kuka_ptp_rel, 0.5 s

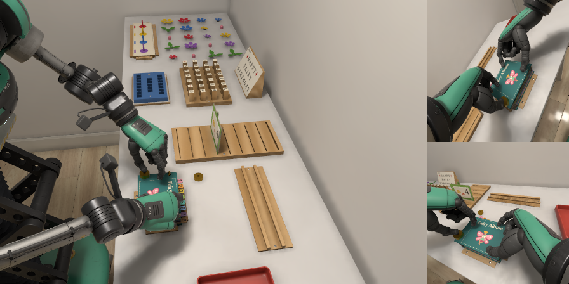R joints 26 79 -38 118 94 -26 28, 459 -190 59, -7 67 -74, 99 11 0, 39, tips 18 10 124, 17 83 125, 6 44 73, -10 40 65, -22 39 58. L joints 46 11 -56 113 20 -87 34, 438 -99 74, 3 -4 -100, -84 54 -5, 17, tips 11 -27 123, 15 -75 126, 6 -44 74, -10 -40 66, -22 -39 59. Torso joints 224. Base. Camera 503 -804 719, 10 78 -62, 99 -11 2

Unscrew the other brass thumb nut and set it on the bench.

R: PTP_REL {A1 -0.09, A2 0.26, A3 0.03, A4 0.22, A5 0.02, A6 0.20, A7 0.09}
R: GRIP(38.5)
L: PTP_REL {A1 -1.11, A2 1.61, A3 -0.44, A4 2.31, A5 -0.23, A6 -0.88, A7 0.05}
L: GRIP(54.5)
L: SET_thumb({thumb_x 5.7, thumb_y 0.8, thumb_z -0.7})
SET_base({forward 0.3, left -0.2, turn_left 0.00})
